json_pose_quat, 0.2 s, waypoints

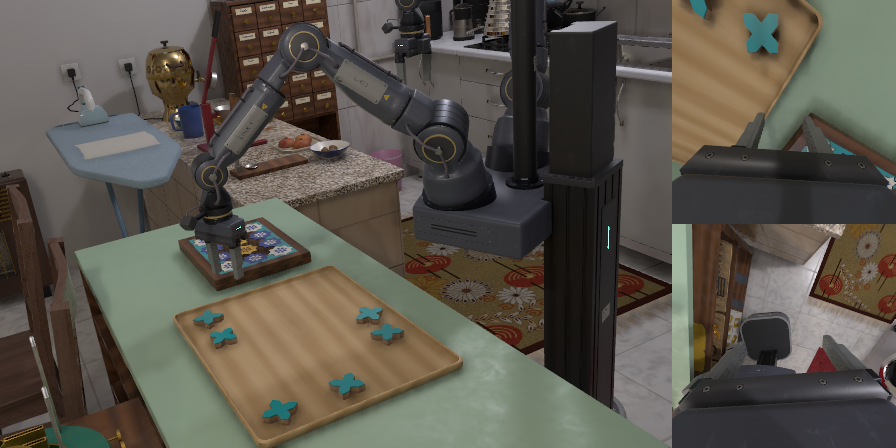R 397 -202 317, 0 0 -100, 0 -100 0, 110. L 387 567 69, 0 0 -100, 100 7 0, 55. Base. Camera -732 1443 694, 62 -69 -36, -77 -63 -11
{"right": {"position": [0.397, -0.202, 0.317], "rotation": [0.000, -1.000, 0.000, 0.001], "gripper": 0.110}, "left": {"position": [0.387, 0.567, 0.069], "rotation": [0.000, 0.684, 0.730, -0.001], "gripper": 0.055}, "base": [0.000, 0.000, 0.000]}

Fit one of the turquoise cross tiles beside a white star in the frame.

{"right": {"position": [0.396, -0.202, 0.317]}, "left": {"position": [0.365, 0.617, 0.069], "rotation": [0.000, 0.671, 0.742, -0.001]}}
